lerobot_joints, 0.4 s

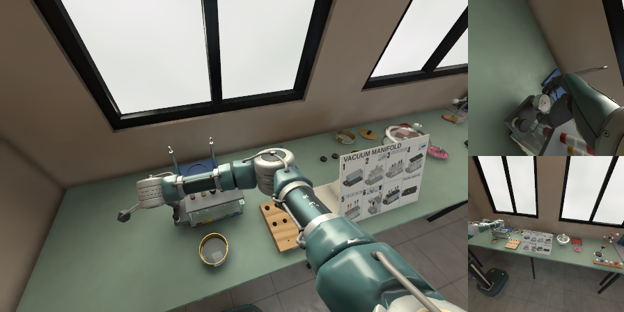R joints 70 5 -96 89 34 -82 64, 514 135 107, 2 -28 -96, 92 37 -9, 44, tips 13 17 124, 24 76 125, 6 75 124, -9 41 61, -21 40 55. Torso joints 781. Base. Head -12 46. Camera 133 -18 703, 68 -14 -72, -21 -98 0
{"j1.pos": 69.8, "j2.pos": 5.1, "j3.pos": -96.5, "j4.pos": 89.0, "j5.pos": 34.5, "j6.pos": -81.5, "j7.pos": 64.0, "grip.pos": 46, "thumb_x.pos": 13.3, "thumb_y.pos": 16.8, "thumb_z.pos": 124.3, "index_x.pos": 23.5, "index_y.pos": 76.0, "index_z.pos": 124.7, "middle_x.pos": 6.4, "middle_y.pos": 75.3, "middle_z.pos": 124.3, "ring_x.pos": -9.4, "ring_y.pos": 40.6, "ring_z.pos": 60.8, "little_x.pos": -21.0, "little_y.pos": 39.9, "little_z.pos": 54.8, "t1.pos": 780.6, "forward.pos": 0.0, "left.pos": 0.0, "turn_left.pos": 0.0, "pan.pos": -12.0, "tilt.pos": 45.9}

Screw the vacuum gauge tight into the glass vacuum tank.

{"j1.pos": 74.5, "j2.pos": 14.1, "j3.pos": -101.1, "j4.pos": 94.8, "j5.pos": 42.7, "j6.pos": -55.0, "j7.pos": 31.8, "grip.pos": 36, "thumb_x.pos": 15.3, "thumb_y.pos": 22.4, "thumb_z.pos": 124.3, "index_x.pos": 23.5, "index_y.pos": 72.0, "index_z.pos": 125.8, "middle_x.pos": 6.3, "middle_y.pos": 73.1, "middle_z.pos": 125.2, "ring_x.pos": -10.4, "ring_y.pos": 40.6, "ring_z.pos": 65.7, "little_x.pos": -21.0, "little_y.pos": 38.9, "little_z.pos": 59.8, "t1.pos": 780.2, "forward.pos": -0.1, "left.pos": 0.0, "turn_left.pos": 0.0, "pan.pos": -12.0, "tilt.pos": 45.9}
